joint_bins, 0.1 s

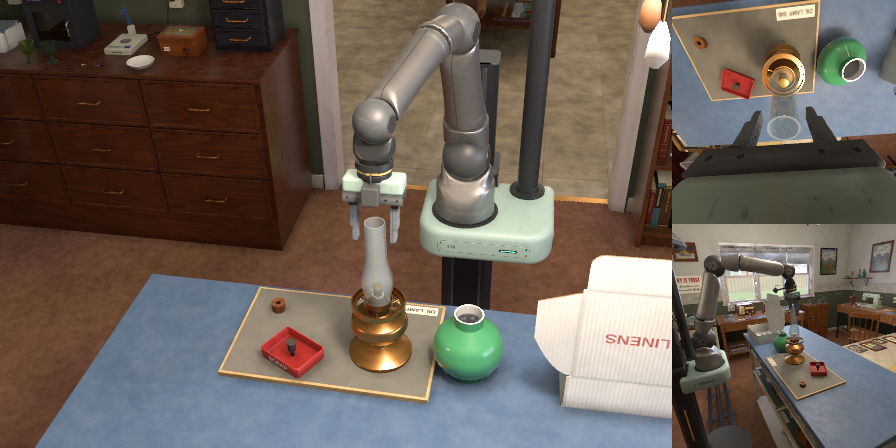R joints 8 12 -9 90 4 70 -17, 532 -127 318, 14 0 -99, 1 100 0, 62. Torso joints 532. Camera 1695 131 1184, -79 -22 -58, -23 97 -7

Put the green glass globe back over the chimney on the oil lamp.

128 127 128 129 128 128 128 143 128
